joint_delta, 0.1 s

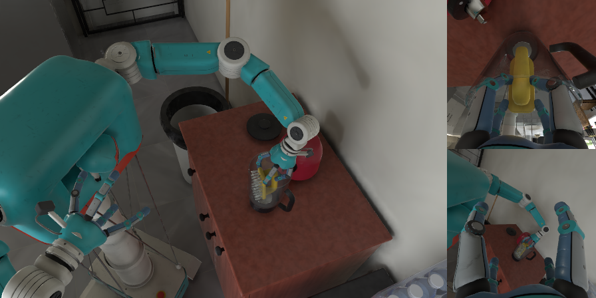R joints 37 27 8 138 104 -75 99, 291 -102 506, -1 100 -7, 97 0 -25, 126, tips 0 -73 123, 72 0 123, 0 72 123, -72 0 123. L joints 81 51 -94 63 -59 80 16, 515 295 178, -27 -20 -94, 96 -12 -24, 51, tips 0 24 124, 25 0 125, 0 -40 123, -40 0 124. Torso joints 622. Camera 637 -320 1113, -26 54 -80, 90 43 0

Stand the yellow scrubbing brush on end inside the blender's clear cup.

R501500499499499500500500 L498497499495501502498494t500507499i505500500m500509498r504500499
